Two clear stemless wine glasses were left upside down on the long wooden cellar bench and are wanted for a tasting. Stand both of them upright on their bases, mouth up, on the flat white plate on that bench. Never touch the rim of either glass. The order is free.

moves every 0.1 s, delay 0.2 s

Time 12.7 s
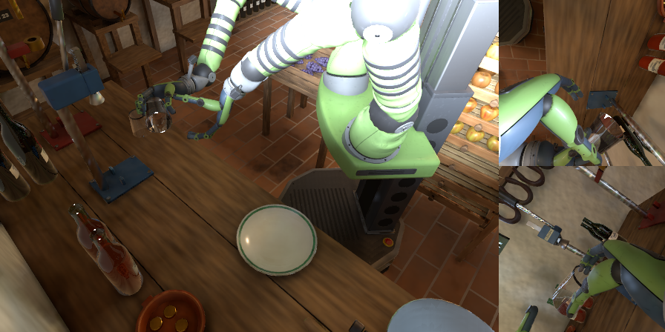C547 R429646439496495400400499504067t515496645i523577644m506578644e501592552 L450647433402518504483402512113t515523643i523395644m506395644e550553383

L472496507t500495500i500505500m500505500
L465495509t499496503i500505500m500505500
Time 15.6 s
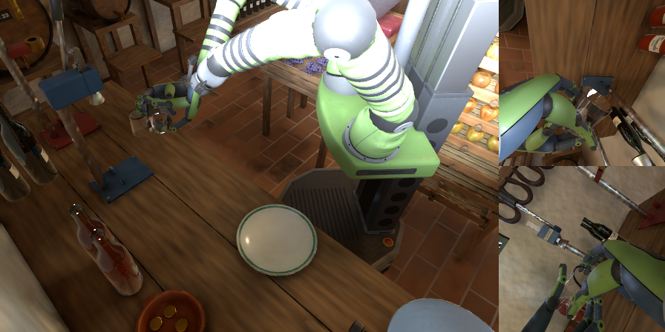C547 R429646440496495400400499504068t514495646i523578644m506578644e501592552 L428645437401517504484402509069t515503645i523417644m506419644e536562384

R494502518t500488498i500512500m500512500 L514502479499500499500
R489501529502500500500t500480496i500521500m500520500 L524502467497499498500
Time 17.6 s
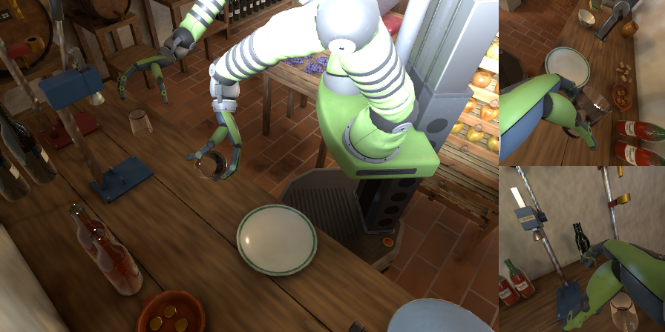C547 R412654467492560420404473489113t515477642i523604644m506605644e509579556 L466657392438555443421451538070t515503645i523417644m506419644e537560386

R491504509518499507500 L522510479484489485500
R492504508517499507500 L523511478484489485500
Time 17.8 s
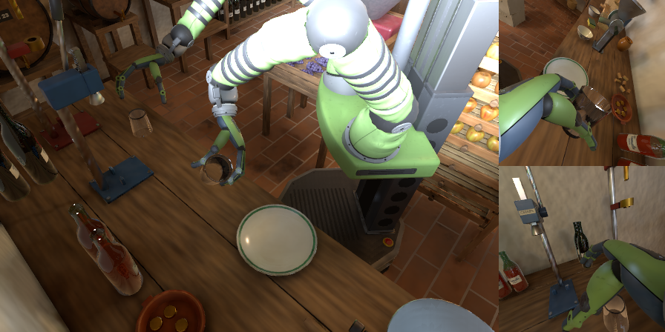C547 R411655468491565424405471486113t515477642i523604644m506605644e510578554 L469658389445555438417459538070t515503645i523417644m506419644e534562387

R491505509517499507500 L524512477485490484500
R491505508517499508500 L525514476485490484500e476518512
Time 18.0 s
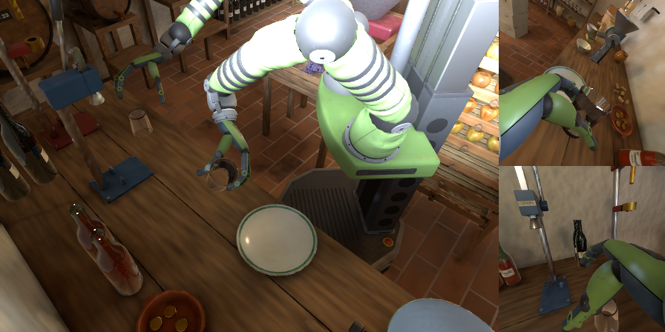C547 R409656471488573433407468482113t515477642i523604644m506605644e511576553 L474660384456553428410473535070t515503645i523417644m506419644e530565388

R491505508518499508500 L527515475485490485500e477515519
R491507508517499507500 L529518473484489485500e476514526
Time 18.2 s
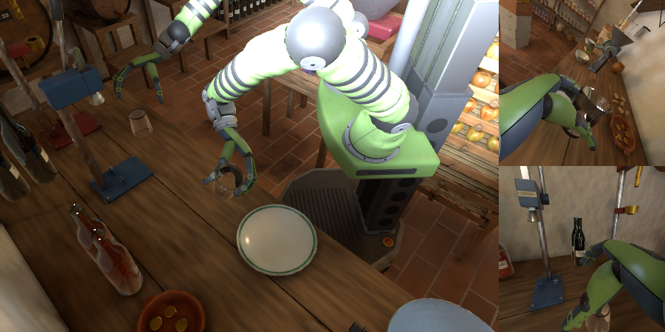C547 R407658472485579440408466478113t515477642i523604644m506605644e511576551 L479662380465550421406484531070t515503645i523417644m506419644e526568389

R491507508517499507500 L532521470485490486500t502488503m499507499e476515527
R490508508517500507500 L536525465487491487500e477519521
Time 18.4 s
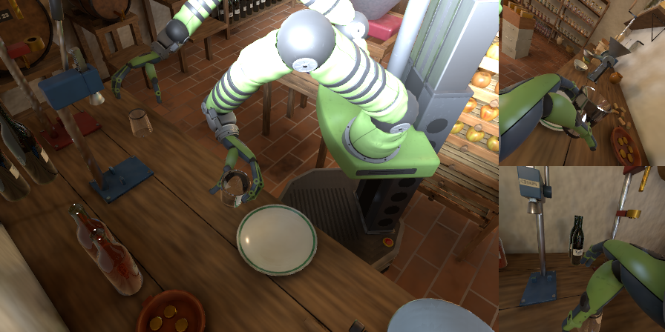C547 R405659474482584448410465474113t515477642i523604644m506605644e511575549 L483665376474546415404495527070t515503645i523417644m506419644e522571391

R490510508518499507500 L539530463490493490500
R490512508517499507500 L541535462
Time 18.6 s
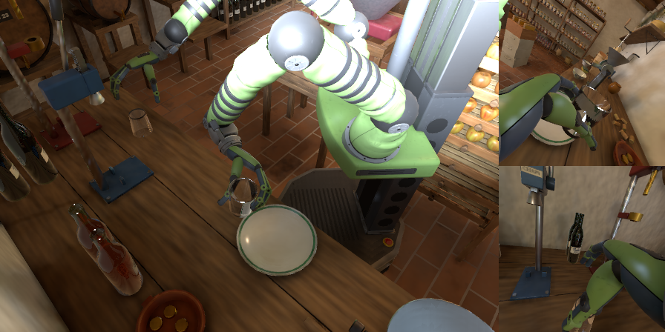C547 R403661476479587456412464470113t515477642i523604644m506605644e511575547 L489668370482540410402505521069t515503645i523417644m506419644e518573395

R490514508517499507500 L538539466
R491514507515500507500 L532541472
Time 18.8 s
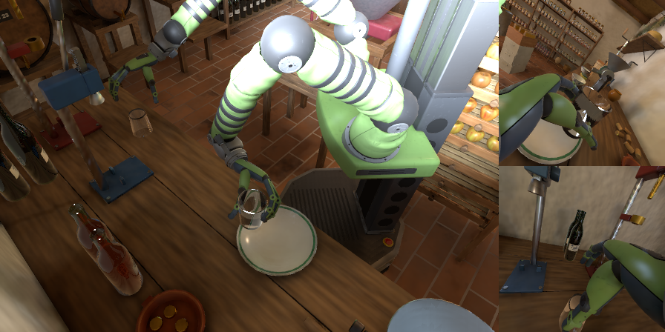C547 R401663478476591465413464466113t515477642i523604644m506605644e511574543 L496673364488535407402512517069t515502645i523417644m505420644e515576398

R493514505513500506500 L522538481
R495512504509500504500 L513530489
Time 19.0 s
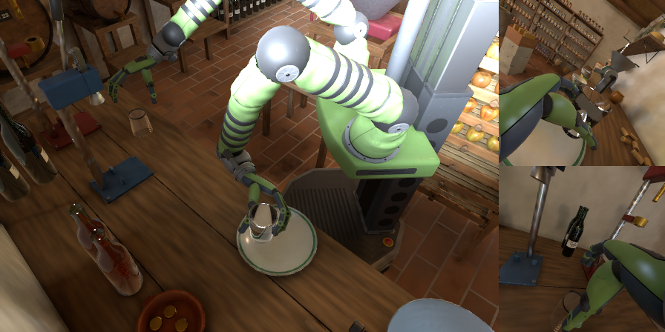C547 R399665480473592473415464462113t515477642i523604644m506605644e511574538 L502680358489534407402513516069t515502645i523417644m505420644e513580396

R497508503506500503500 L506519496
L503509500
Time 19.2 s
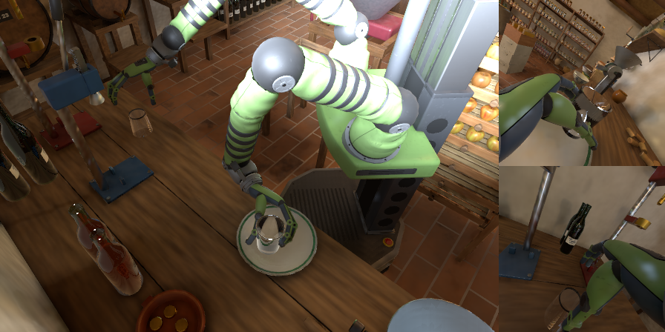C547 R398668481470593480416464460113t515477642i523604644m506605644e512574531 L505686354489534407402513516069t515502645i523417644m505420644e510584394

hold
hold
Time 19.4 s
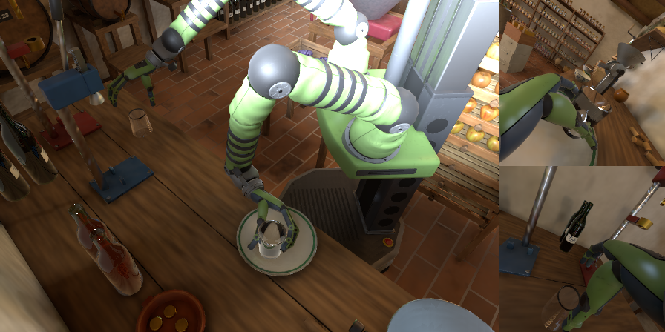C547 R397669481468593483416464458113t515477642i523604644m506605644e511575527 L506689354489534407402513516069t515502645i523417644m505420644e509587393

L501499501500500499500
hold
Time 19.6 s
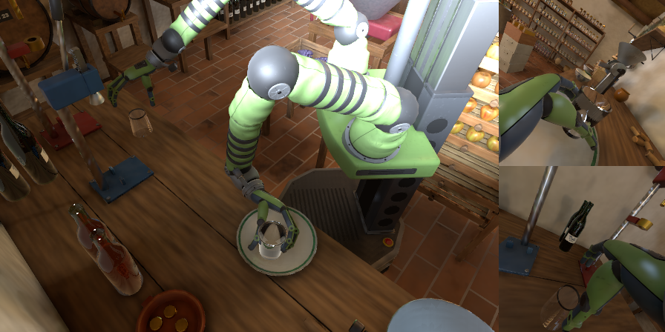C547 R397669481468593484417464458113t515477642i523604644m506605644e512575526 L506690354489534407402513516069t515502645i523417644m505420644e508588393

Lt500489502i500513499
hold
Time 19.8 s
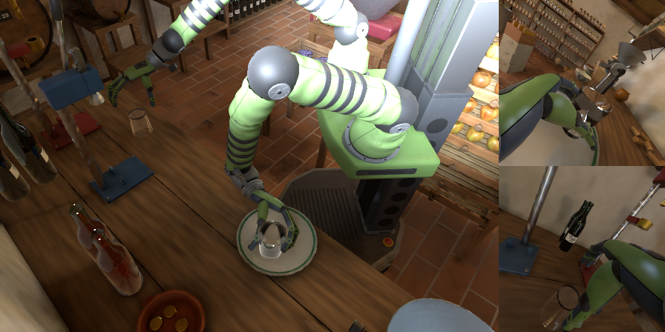C547 R397669481468593484417464458113t515477642i523604644m506605644e512575526 L506690354489535407402513516069t515502645i523417644m505420644e508588393

L501500501
L501502501
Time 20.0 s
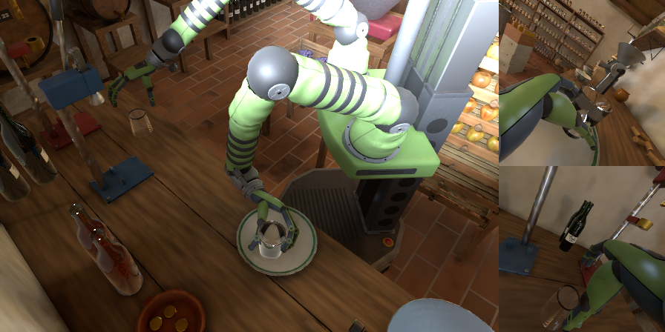C547 R397670481468593484417464458113t515477642i523604644m506605644e512575526 L506690354490535407402514516068t515502645i523417644m505420644e508588393

L501504502
L501505501
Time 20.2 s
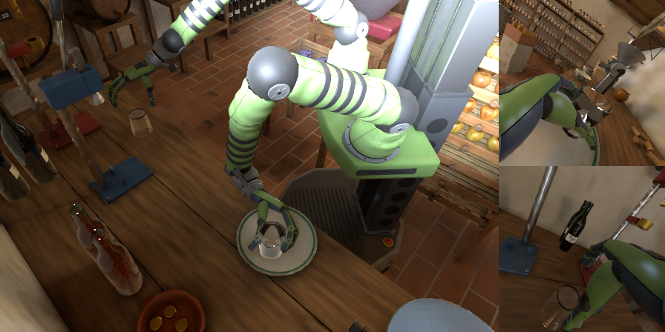C547 R397669481468593484417464458113t515477642i523604644m506605644e512575526 L506690354490535407402514516068t515502645i523417645m505420644e508588393

L501505501
L501505501
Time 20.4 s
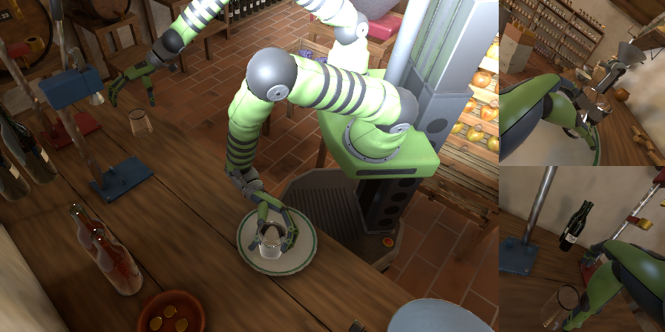C547 R397670481468593484417464458113t515477642i523604644m506605644e512575526 L506691354490535407402514516068t515502645i523417645m505420644e508589393

L501504501
L501504501
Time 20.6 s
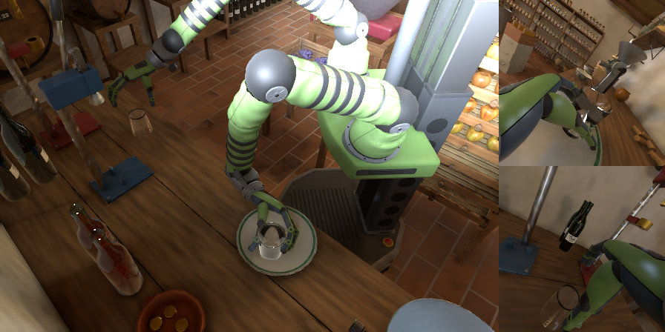C547 R397670481468593484417464458113t515477642i523604644m506605644e512575526 L506692354490534407402514516068t515502645i523417645m505420644e507590393

L501504501
L501505501
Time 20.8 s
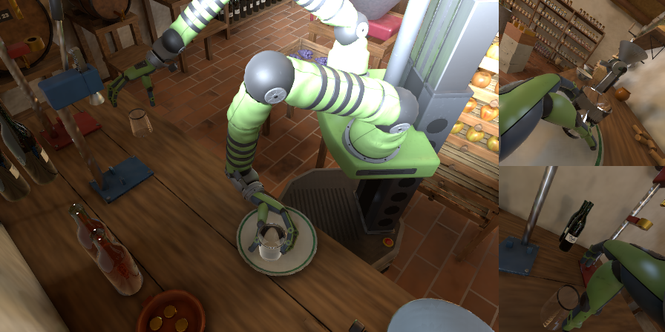C547 R397670481468593484417464458113t515477642i523604644m506605644e512575526 L506693354490535407402514516068t515502645i523417645m505420644e507591394

L501499500
L501498500
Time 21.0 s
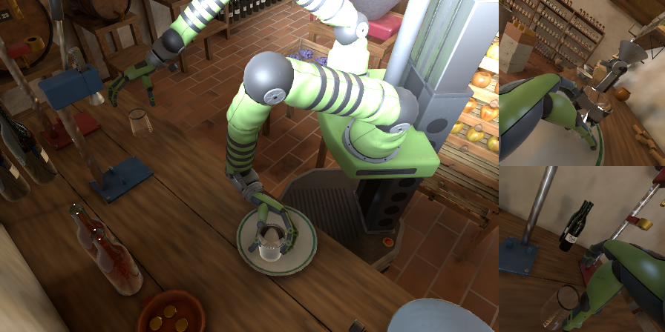C547 R397669481468593484417464458113t515477642i523604644m506605644e512575526 L506694354490534407402514516068t516502645i524418645m505420644e506591394

hold
hold
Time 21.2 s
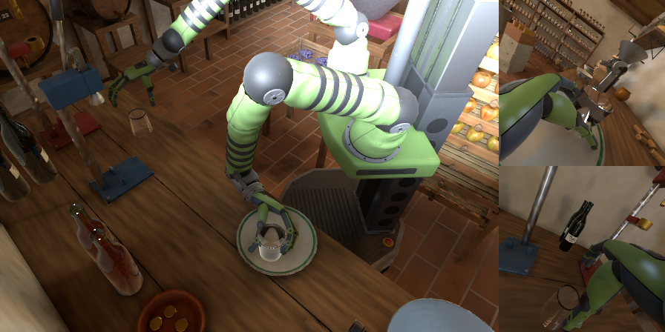C547 R397670481468593484417464458113t515477642i523604644m506605644e512575526 L506694354490534407402514516068t516502645i524418645m505420644e506592394

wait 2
Rt500501501 Lt499490502i498512498m501506499
R501502501t500506501i500496500m500496500 Lt500495501i499506499m500503499
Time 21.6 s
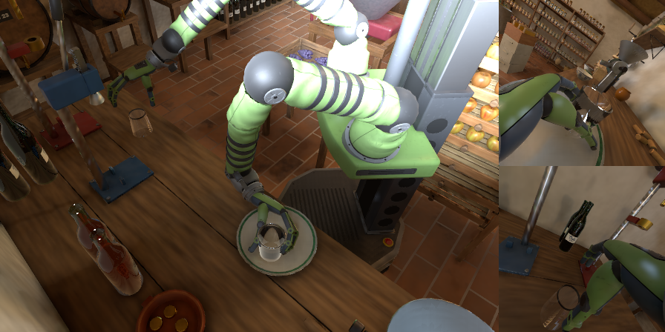C547 R397670481468593484417464458113t515477642i523604644m506605644e512575526 L506693354490535407402514516068t515502645i524418645m505420644e506591394

R502507501 Lt501500500i501500500m499500500
R502515501t500503500i500496500m500496500 Lt500501500i500499500m500499500
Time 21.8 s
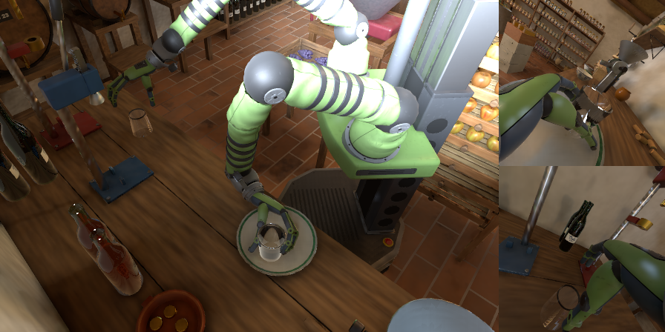C547 R397669481468593484417464458113t515477643i523604644m506605644e512575526 L506693354490535407402514516068t515502645i524418645m505420645e506591394

R502522501t500505500i500496500m500496500 Lt500501500i500498500m500498500
R501528501t500505503i500496500m500495500 Lt500501500i500498500m500498500
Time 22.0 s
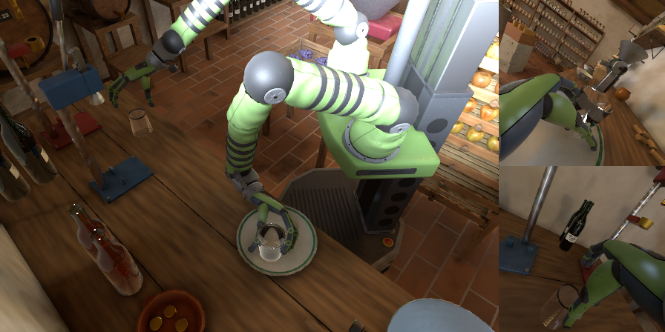C547 R397671481468593484417464458105t515481643i523601644m506602644e512575525 L506693354490535407402514516071t516504645i524416645m505419645e506591394

R501531501t500509499i500496500 Lt500503500i500497500m500496500
R501530500i500496500m500495500 L502498503t500508501i500490500m500488500
